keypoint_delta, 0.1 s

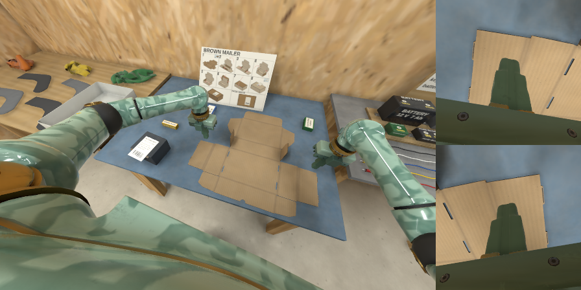R 394 520 282, -8 100 4, 94 9 -33, 0. L -56 523 442, 9 100 -2, 94 -9 -34, 0. Base. Camera 599, 0 80 59, 100 0 0

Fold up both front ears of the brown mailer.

R520515460507502497516500494 L458515481494502501485500504
